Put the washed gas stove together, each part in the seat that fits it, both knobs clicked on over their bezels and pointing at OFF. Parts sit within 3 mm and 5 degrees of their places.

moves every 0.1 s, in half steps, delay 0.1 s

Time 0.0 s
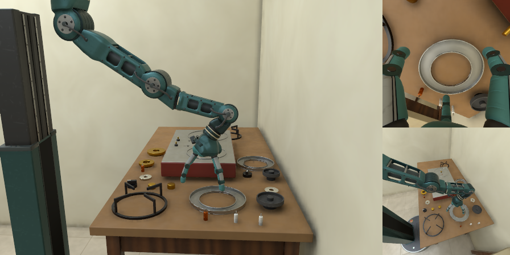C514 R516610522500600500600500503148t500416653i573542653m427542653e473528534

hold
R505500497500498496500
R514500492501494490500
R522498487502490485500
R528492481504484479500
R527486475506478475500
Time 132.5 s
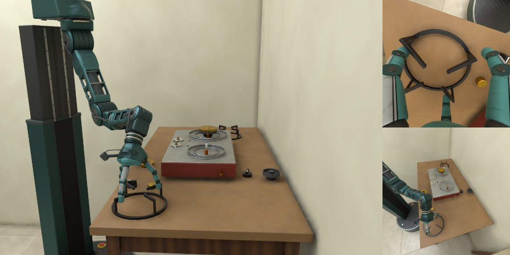C514 R453614513500600500533500594141t500420653i567539653m432539652e415563580

Rt500504500i496498500m501500500
Rt500504500
Rt500504500i497498500m499500500
Rt500504500i497498499
Rt500499500i497498499
Ri497498500
Rt500500501i499499500m502499500
Rt500508502i491495502m510494503
Rt500515502i482490502m519489504
Rt500519502i476486502m524486504
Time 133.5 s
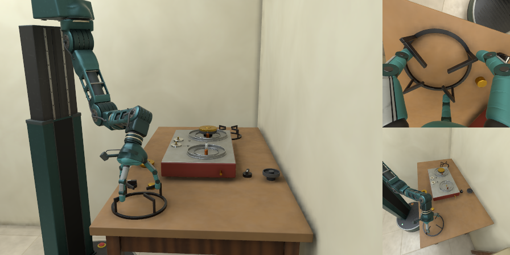C514 R453614513500600500533500594131t500425654i561535652m434538653e415563580

Rt500515501i475486501m520488502
Rt500513501i473484501
R501496502i475485501m516492501
R500478504m515493501
R504456507500498500500m515494501
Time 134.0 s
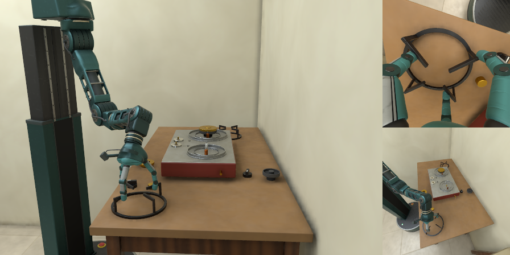C514 R453614514500600500533500594122t500432654i563536652m441534655e415563580

R512440523500492500500t500511501m516491501
R522432545500486500500
R532438569500478500500
R540444583500474500500
R543454593500470500500
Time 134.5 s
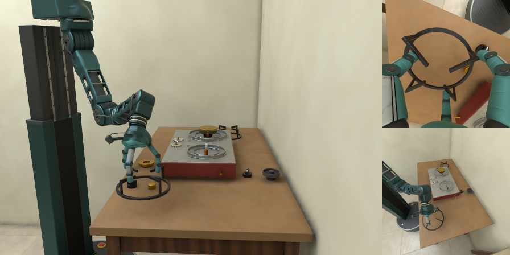C514 R458599525500600500521500598121t500433654i563537652m443533655e417565586

R545458595500470500500
R544464597502470499500
R545468595502470499500
R546472596502468499500
R547474598500468500500
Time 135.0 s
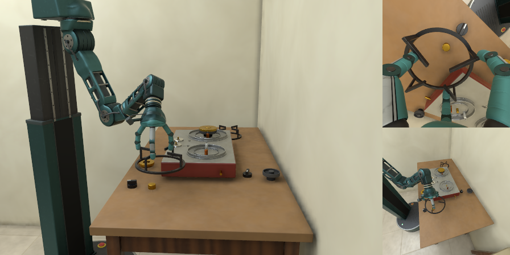C514 R470589550500600500493500600120t500433654i564537652m443533655e421567596

R545474599500470500500
R547476598502470499500
R547478598502468499500
R547478598502468499500
R545480599502468499500
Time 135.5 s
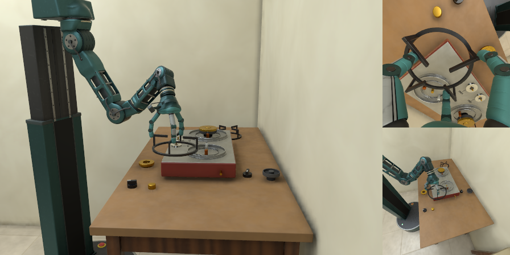C514 R483583577500600499464501593120t500433654i564537652m443533655e427566607

R545484599500468500500
R545486599500468500500
R547484598502470499500
R548486600502470499500
R548488600502468499500
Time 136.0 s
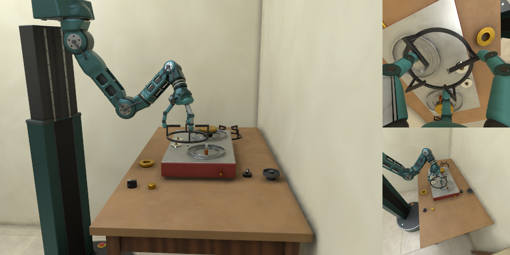C514 R495579603499600499439500579120t500433654i564537652m443533655e434562618

R546492601502468499500
R546494601502468499500
R548498600501468497500
R547500598501468497500
R545506599502468499500
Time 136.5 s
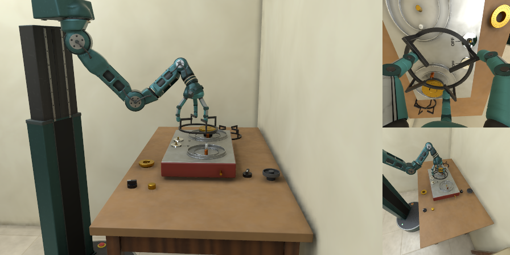C514 R509578633500600499417500555120t500433654i564537652m443533655e440555630

R544512597502468499500
R539524586502472499500
R533534571501478497500
R521540543501486497500
R510538520
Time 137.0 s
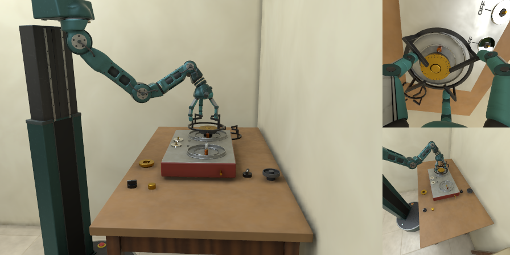C514 R519586654499600499406500534120t500433654i564537652m443533655e444549638

R503524505502498499500
hold
hold
R499498498
hold
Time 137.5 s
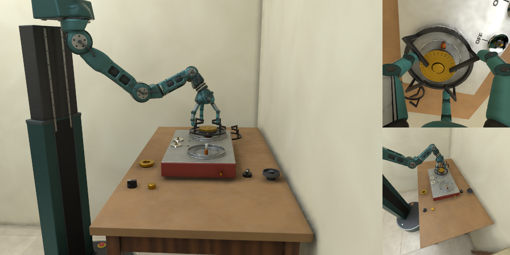C514 R519589654500600500406500534120t500433654i564537652m443533655e443550638

R501502497
R501506497
R499508498502500499500
R500508500
R500508500
R500508500
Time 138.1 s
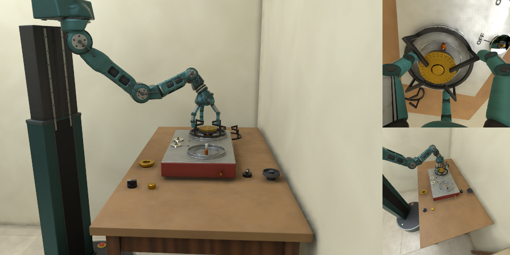C514 R519592654500600500406500533120t500433654i564537652m443533655e443550638

R500508500
R500508500
R497508499
R497506499
R497504499
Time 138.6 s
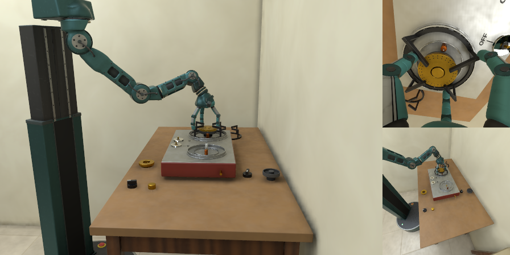C514 R519594654500600500406500534120t500433654i564537652m443533655e442551638

hold
R500500500
hold
hold
R501500497
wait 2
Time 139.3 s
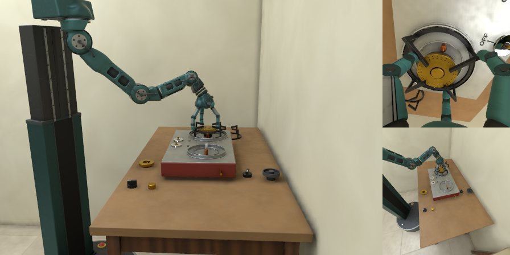C514 R519595654501600501406500534120t500434654i564537652m443533655e442551637

R499502498i474485502
Rt500503501i482490503m507496502
R500500500t500491500i498499503m494504500
R500500500t500483498i508505501m485509498
Rt500483498i509505500m483510497
Rt500488497i509505498m487508496
R500496500t500496499i503502499m495503498
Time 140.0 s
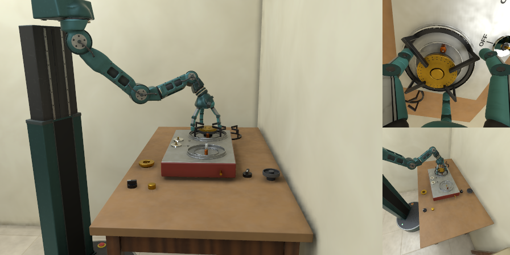C514 R519595654500600500406500534148t500417653i571541653m429541653e442551637

R500482500
R500466500t500501500m501500500
R499460503
R499464503
R498476501
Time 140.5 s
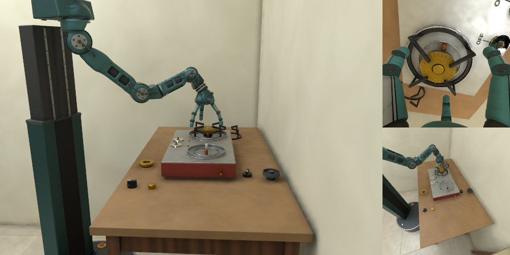C514 R519588654500600500406500534148t500416652i573542652m427542652e444550638

R500490500
hold
hold
B503500502
B511500508
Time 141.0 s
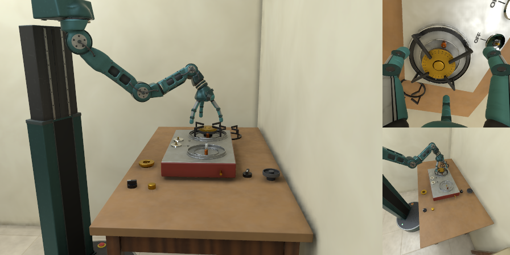C514 R519586654500600500406500534148t500416652i573542652m427542652e444549638

B524500516
B537501525
R508506498 B548501533
B556502538
B562502541
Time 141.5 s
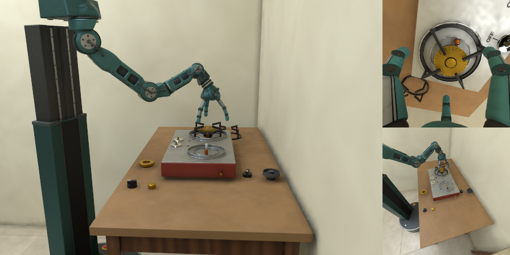C514 R532586659500600500403500526148t500416652i573542652m427542652e461549637

B565503543
B564503543
B562503541
B557502537
B550502532
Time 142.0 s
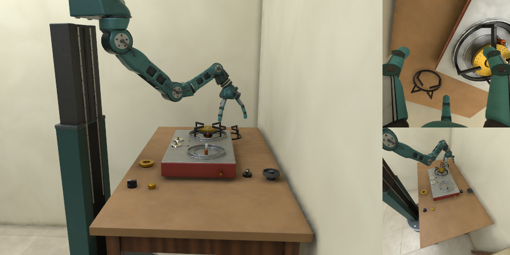C514 R556586672500600500401500510148t500416652i573542652m427542652e489549639

B540501526
B529501519
R495496499 B517500511
hold
hold
